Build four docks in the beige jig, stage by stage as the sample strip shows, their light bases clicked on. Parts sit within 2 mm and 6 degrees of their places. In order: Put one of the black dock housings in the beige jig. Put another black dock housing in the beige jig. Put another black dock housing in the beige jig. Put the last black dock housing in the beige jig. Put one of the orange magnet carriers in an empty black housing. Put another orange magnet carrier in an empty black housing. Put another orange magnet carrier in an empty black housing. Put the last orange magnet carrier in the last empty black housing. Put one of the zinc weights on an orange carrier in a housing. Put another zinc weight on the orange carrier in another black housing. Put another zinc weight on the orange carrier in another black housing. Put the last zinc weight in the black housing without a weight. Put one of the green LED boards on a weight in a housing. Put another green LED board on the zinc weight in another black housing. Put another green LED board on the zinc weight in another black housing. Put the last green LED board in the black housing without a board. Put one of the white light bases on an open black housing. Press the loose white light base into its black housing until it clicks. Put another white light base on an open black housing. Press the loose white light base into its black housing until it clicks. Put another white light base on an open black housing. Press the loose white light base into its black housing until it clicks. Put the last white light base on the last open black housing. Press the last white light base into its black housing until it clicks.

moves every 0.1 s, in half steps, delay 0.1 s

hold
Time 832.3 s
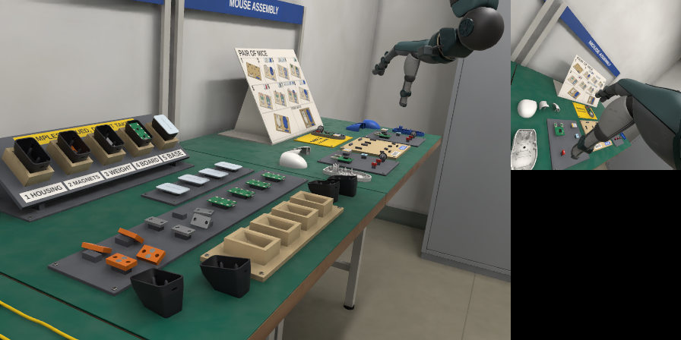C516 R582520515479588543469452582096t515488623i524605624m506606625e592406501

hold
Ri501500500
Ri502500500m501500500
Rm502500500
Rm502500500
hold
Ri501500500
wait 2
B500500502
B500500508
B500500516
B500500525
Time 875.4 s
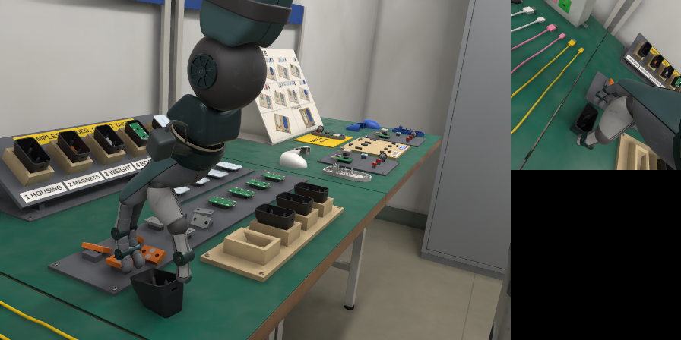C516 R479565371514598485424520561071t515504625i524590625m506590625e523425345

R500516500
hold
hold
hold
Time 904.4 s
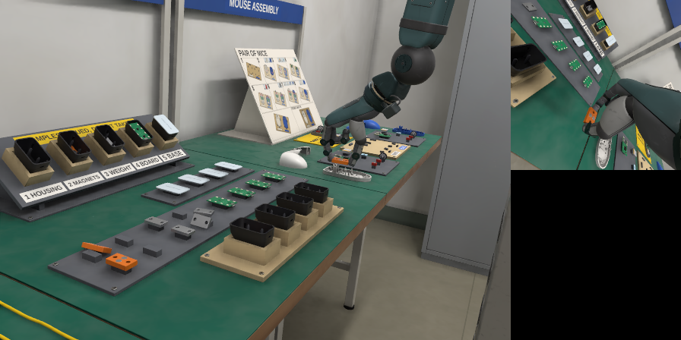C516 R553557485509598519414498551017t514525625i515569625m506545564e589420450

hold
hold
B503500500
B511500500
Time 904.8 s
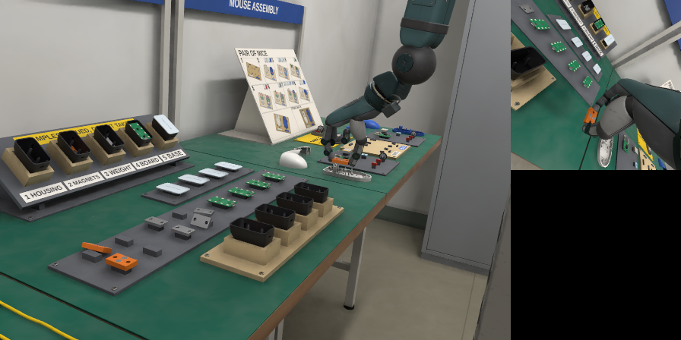C516 R553557484508598518414498552017t514525625i515569625m506545564e589419449

B522500500
R498500496 B534500500
B545500500
B553500500
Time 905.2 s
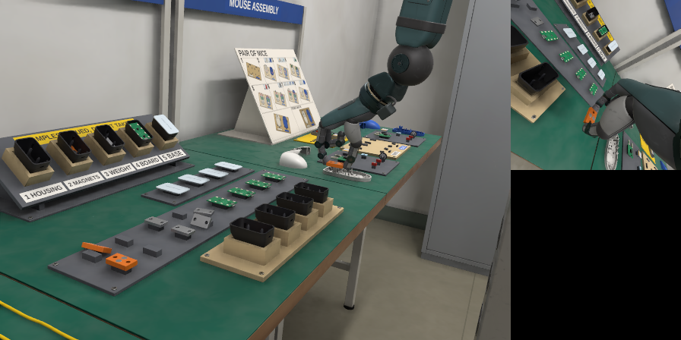C516 R548557475508598518414498552017t514525625i515569625m506545564e585419442

B559500500
B564500500
B566500500
B565500500
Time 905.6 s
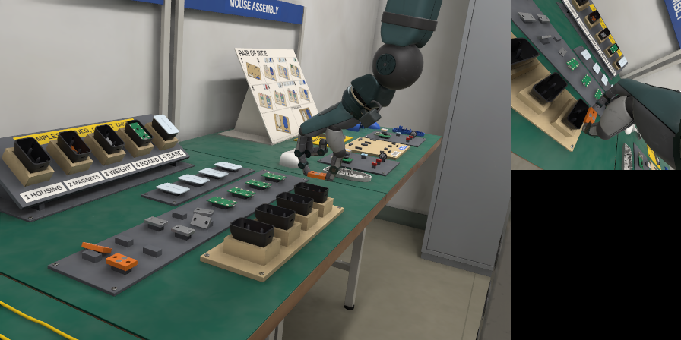C516 R535557452508598518414498552017t514525625i515569625m506545564e573419420

B563500500
B558500500
B551500500
B543500500
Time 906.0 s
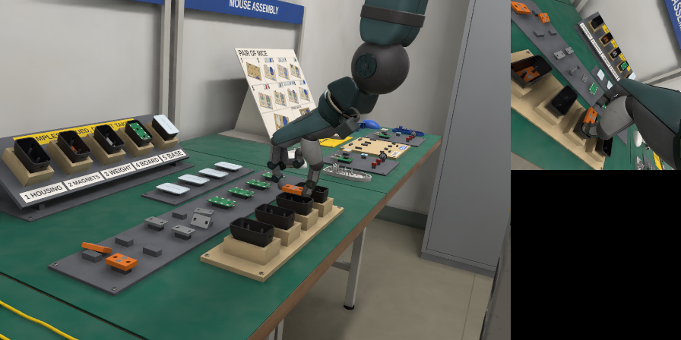C516 R522557429508598518414498552017t514525625i516569625m506545564e559419397

B533500499
B521500499
B509500500
hold
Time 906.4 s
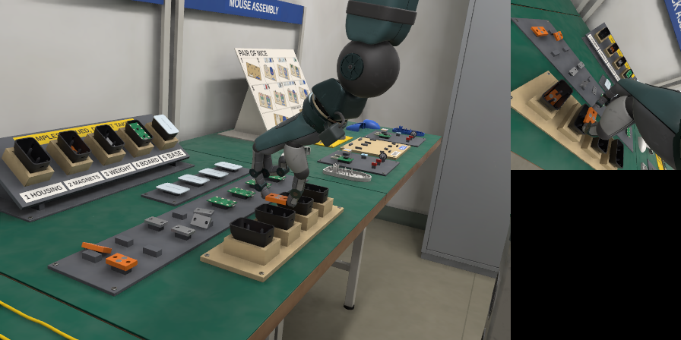C516 R516557418508598518414498552017t514525625i516569625m506545564e552419384

hold
hold
hold
hold
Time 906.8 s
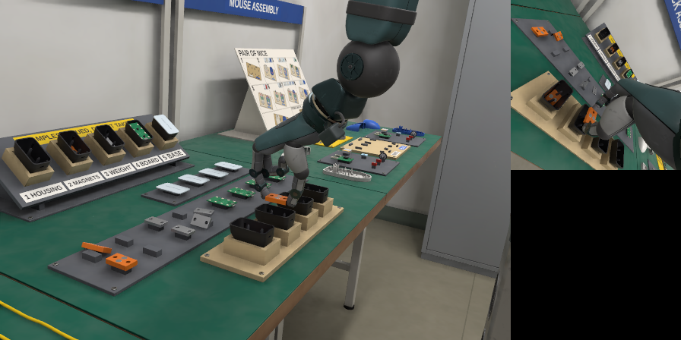C516 R516557418508598518414498552017t514525625i516569625m506545564e552419384

hold
R502506504499502502500
R504514505498506503500
R502514504t502508498
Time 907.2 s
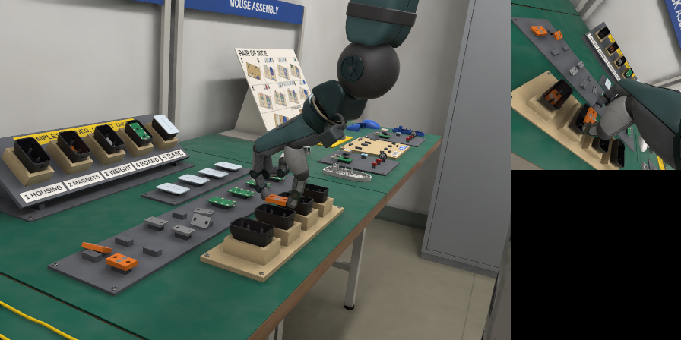C516 R516558419508598517415497553017t514525625i515569625m506545564e552420384

R501510503
R500506500
hold
hold
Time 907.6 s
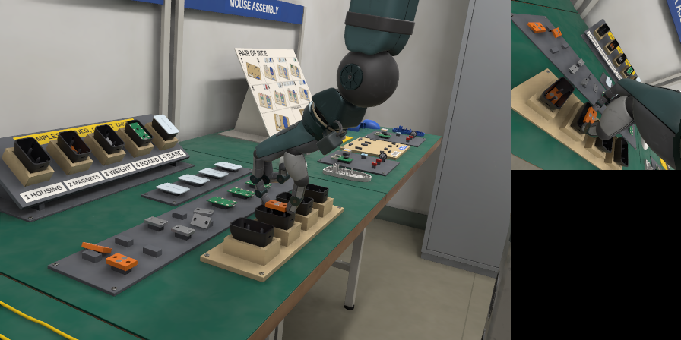C516 R516560419507598517416497554017t516524624i516569625m506545564e551422385

R503500499503498499500
R503500499504496501500t500506499i500494499
Rt500502500i500498500
Rt500499500i500501500
Rt500497500i500503500
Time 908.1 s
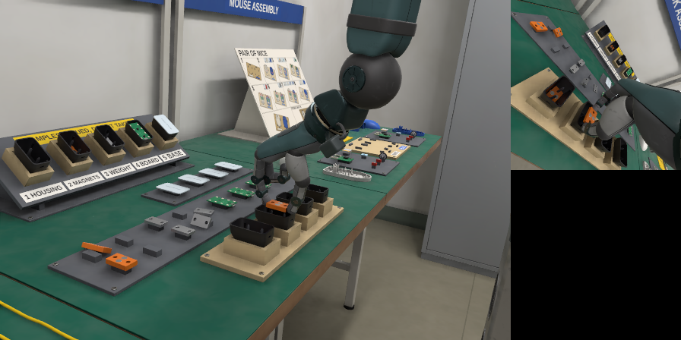C516 R517560419507598519415496553018t516524625i515569626m506545564e551422386

Rt500495500i500505500
hold
Rm500499503
Rm500500506
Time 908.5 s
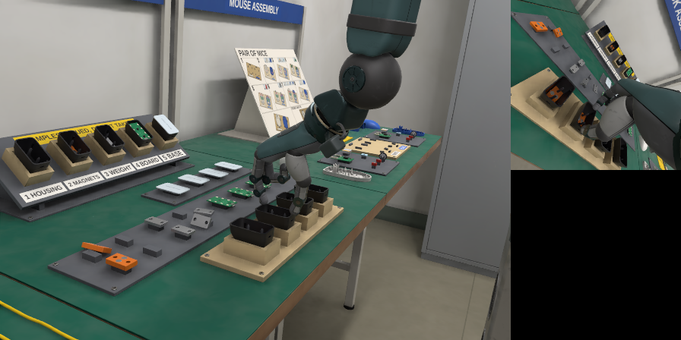C516 R517560419507598519415496553025t515519625i515574626m506545564e551422386

Ri500501500m500499507
Rm500500506
Rt500499500i500501500m500500504
R497492498500498500500i500501500m500500503
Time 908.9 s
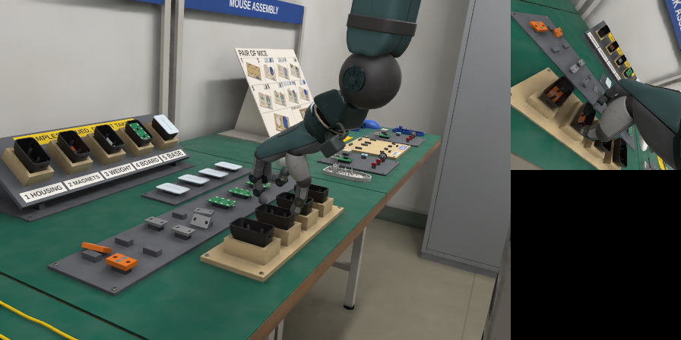C516 R517560419507598519415496553026t515519625i515575626m506544572e551422386

R490482493500496500500
R472478481500492500500
R452482471500488500500
R434490459496488502500
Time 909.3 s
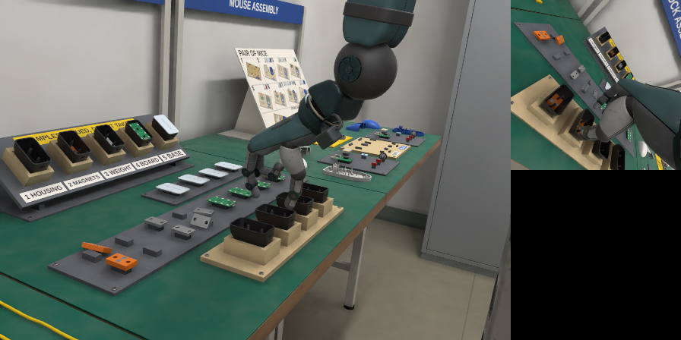C516 R513556417506598519413496549026t515518625i515576626m506544574e551420383

R421500450492490504500
R414508445488494504500
R412512444487496506500
R413516443486500507500
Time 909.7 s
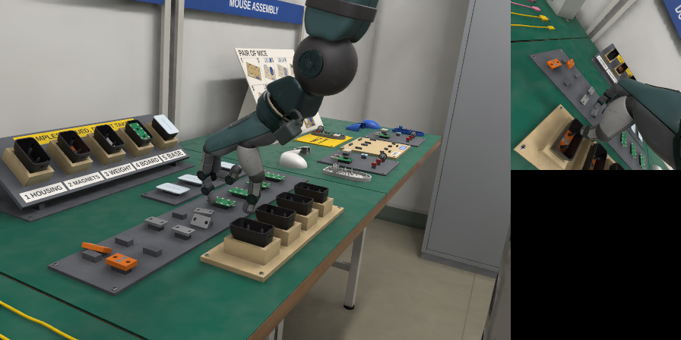C516 R496557406503599513410497543027t515518625i515576626m506544574e544421376

R415520444483502508500
R414520445484504506500
R418520446484504506500
R428520452485506504500
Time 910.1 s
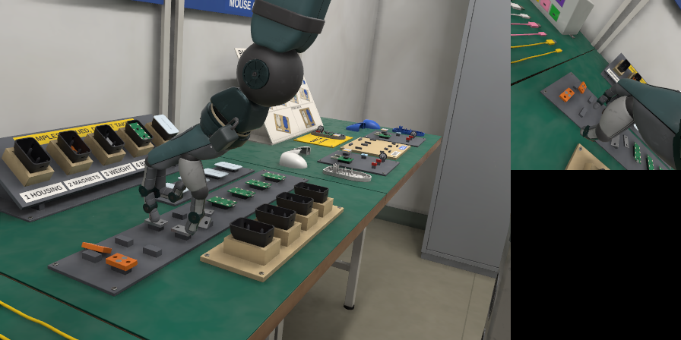C516 R478561395498600502411498545027t515518625i515576626m506544574e536426370

R440518460486506503500
R457512471491506503500
R474508481493504503500
R489502491
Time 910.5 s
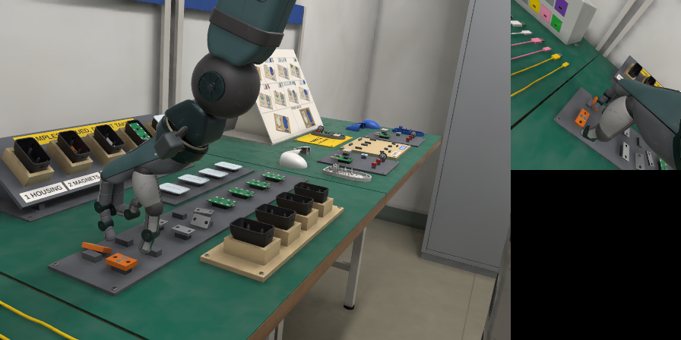C516 R466564387496600493413500549027t515518625i515576626m506544574e530432366

hold
R498500499
hold
hold
R500508500
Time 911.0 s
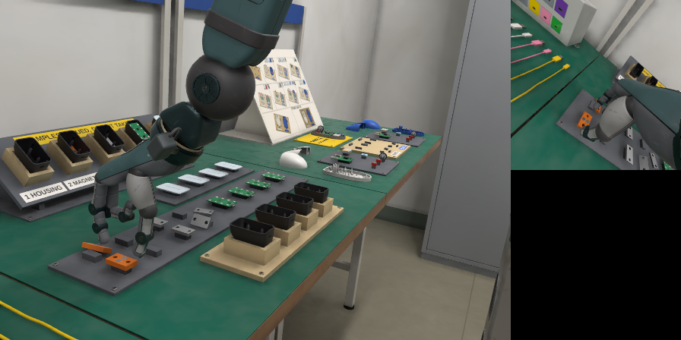C516 R465565386496600492413500549027t515518625i515576626m506544574e529433365

R500516500
R500520500
R500522500
R501518498
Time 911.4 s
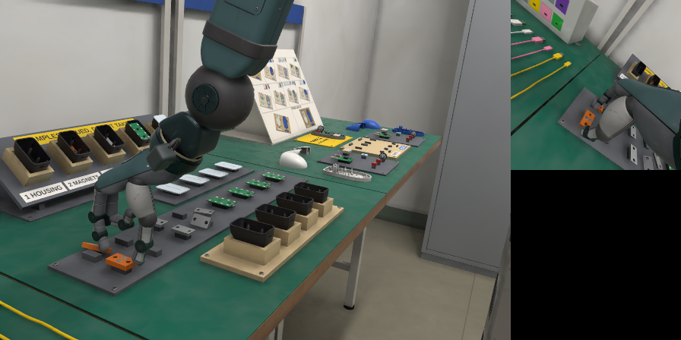C516 R465568386496600492413500549027t515518625i515576626m506544574e528435366

R500512500
hold
hold
hold
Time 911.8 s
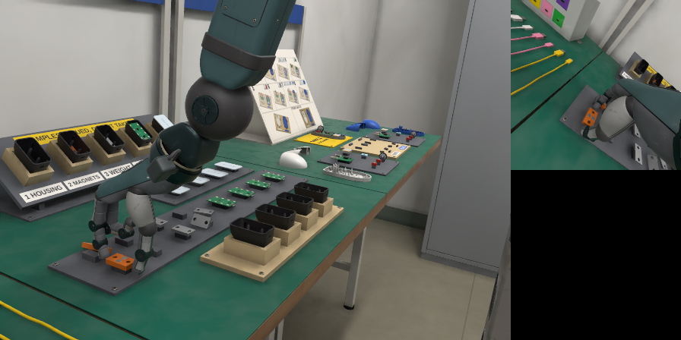C516 R465570386496600492413500549027t515518625i515576626m506544574e527438366

Rt500506500i500494500
hold
Ri500494500
Rt500505500i500494500
Rt500504500i500494500
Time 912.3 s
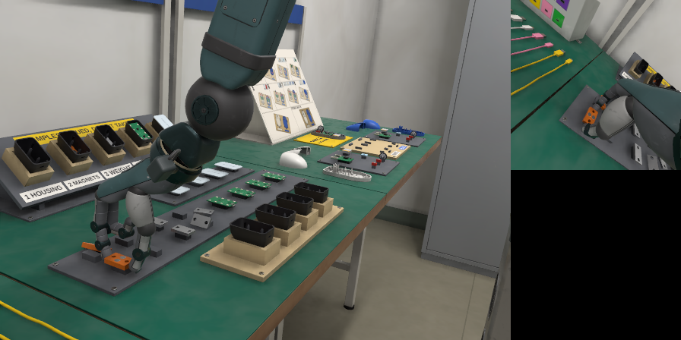C516 R465570386496600492413500549018t515523625i515570626m506544574e527438366

Rt500503499i500496499
Rt500506498i501493498m500500497
hold
R500498500t500509498i501492498m500500497
R500494500m500500497
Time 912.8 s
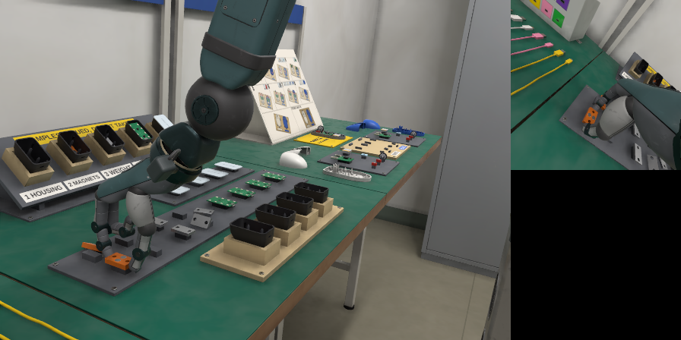C516 R465570386496600492413500549017t515524624i515568625m507544572e527438366

R501488498m500500497
R504480498
R516468494t501508499i501493499m500500497
R533458486
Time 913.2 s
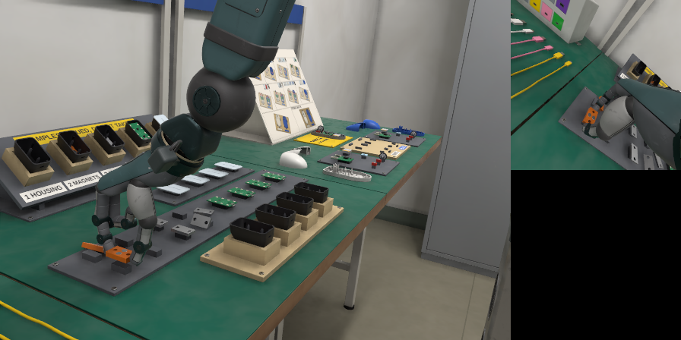C516 R466567386496600492413500549017t515524624i515568625m507544569e528435366

R557456475m500500497
R578464465
R585474463
R578484465
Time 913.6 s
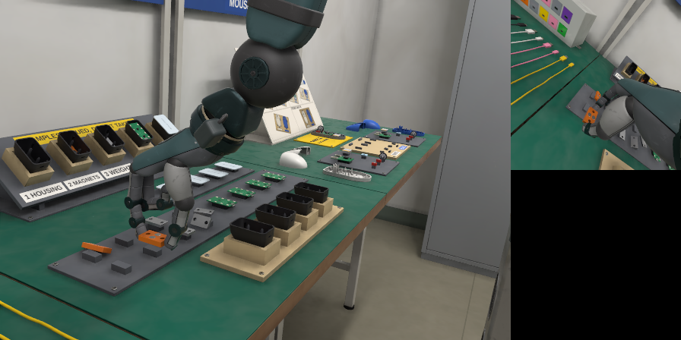C516 R479559380495600492413500549017t515524624i515569626m507544565e534425363

R561492473
R541498482
R523500491
hold
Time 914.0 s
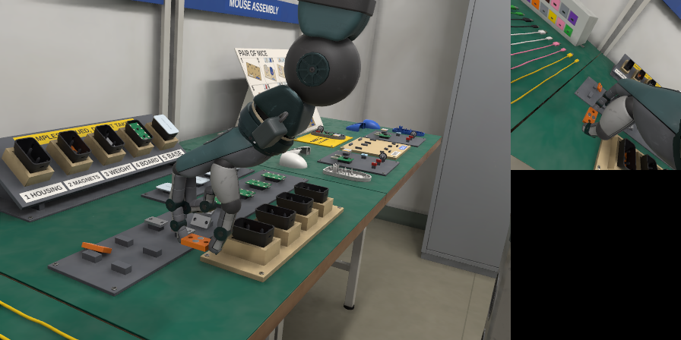C516 R491557376495600492413500549017t515524624i515569626m507544565e538419362

hold
R500500500
R501500498
B497500500
B489500500
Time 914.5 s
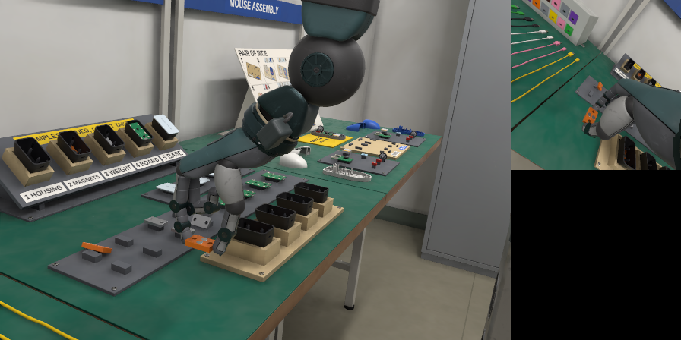C516 R492557375496600492413500549017t515524624i515569626m507544565e538419362

B476500500
B464500500
B453500500
B445500500
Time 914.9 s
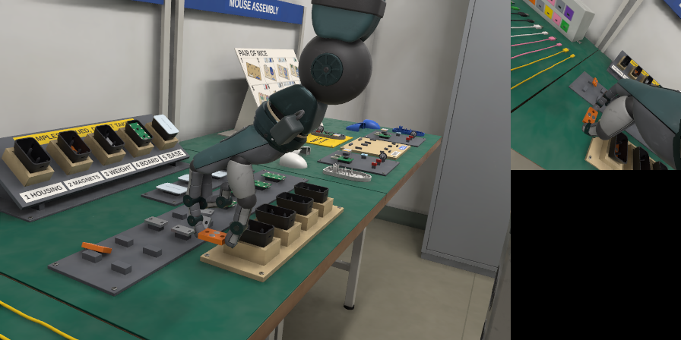C516 R496557383496600492413500549017t515524624i515569626m507544565e542419370

B439500500
B436500500
B435500500
B436500500
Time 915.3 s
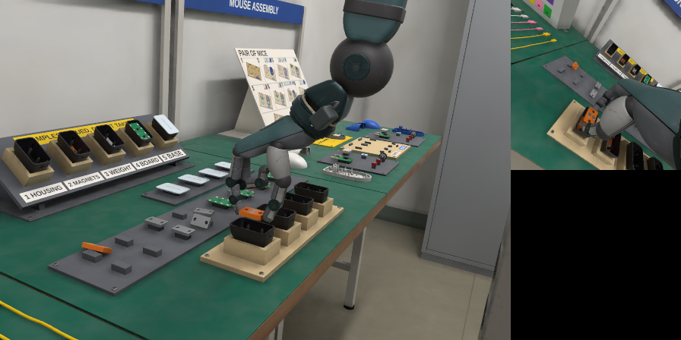C516 R509557405496600492413500549017t515524624i515569626m507544565e555419392

B440500500
B448500500
B457500500
B467500500
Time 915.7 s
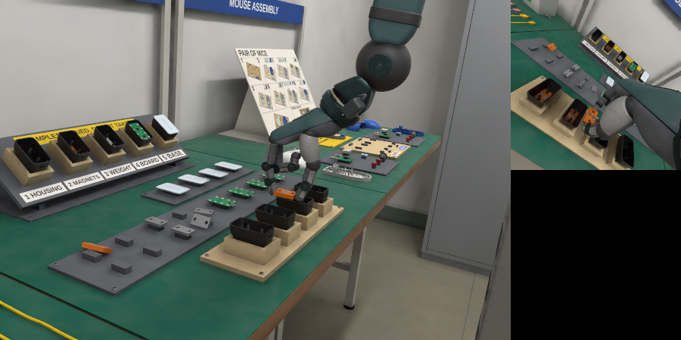C516 R521557428495600492413500549017t515524624i515569626m507544565e567419414

B479500500
B491500500
hold
hold
